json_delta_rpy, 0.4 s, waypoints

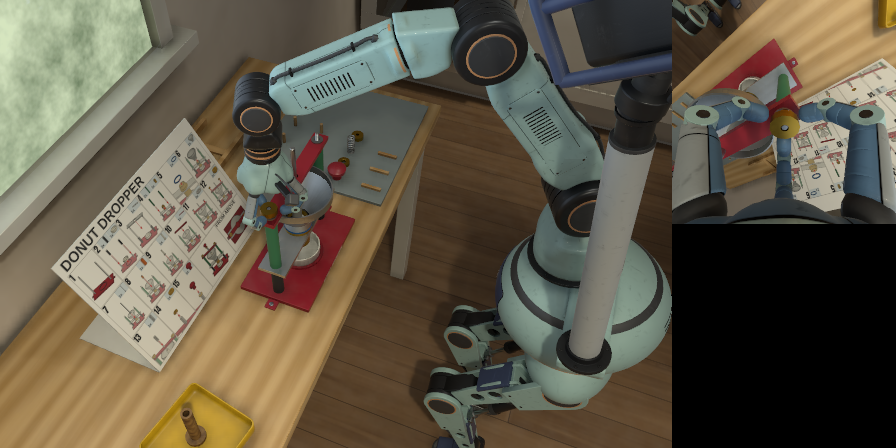R 480 206 246, 0 2 -100, 90 44 1, 37, tips 0 -27 132, 23 13 133, -22 13 133. Base. Camera 86 862 1120, 24 -60 -77, -93 -37 0

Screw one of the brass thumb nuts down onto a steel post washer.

{"arm": {"position": {"x": 0.2, "y": 0.1, "z": 0.2}, "rotation": {"roll": -0.4, "pitch": -0.4, "yaw": 51.4}, "grip": 0.25, "thumb": {"thumb_x": 0.0, "thumb_y": 0.9, "thumb_z": -0.1}, "index": {"index_x": 0.0, "index_y": -0.8, "index_z": -0.1}, "middle": {"middle_x": -0.2, "middle_y": 0.2, "middle_z": 0.1}}}
